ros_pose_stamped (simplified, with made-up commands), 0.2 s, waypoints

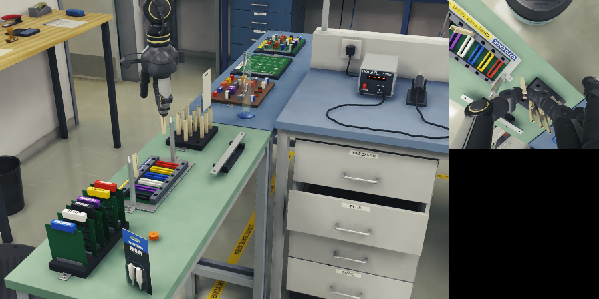R 591 -127 891, 0 2 -100, 4 100 2, 1, tips 0 -13 175, 30 106 171, 0 11 178, -30 106 171. Camera 258 -1472 1470, 32 83 -46, 93 -36 0
pose: {position: {x: 0.5909, y: -0.1273, z: 0.8911}, orientation: {x: 0.021, y: 1.000, z: 0.010, w: 0.001}}
gripper: {position: 0.0007}
thumb: {thumb_x: 0.0000, thumb_y: -0.0129, thumb_z: 0.1754}
index: {index_x: 0.0303, index_y: 0.1060, index_z: 0.1710}
middle: {middle_x: 0.0000, middle_y: 0.0110, middle_z: 0.1782}
ring: {ring_x: -0.0303, ring_y: 0.1060, ring_z: 0.1710}

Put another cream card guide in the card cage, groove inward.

pose: {position: {x: 0.5771, y: -0.1437, z: 0.8917}, orientation: {x: 0.216, y: 0.976, z: 0.014, w: 0.003}}
gripper: {position: 0.0000}
thumb: {thumb_x: 0.0000, thumb_y: 0.0166, thumb_z: 0.1587}
index: {index_x: 0.0303, index_y: 0.1011, index_z: 0.1740}
middle: {middle_x: 0.0000, middle_y: -0.0350, middle_z: 0.1472}
ring: {ring_x: -0.0303, ring_y: 0.1011, ring_z: 0.1740}
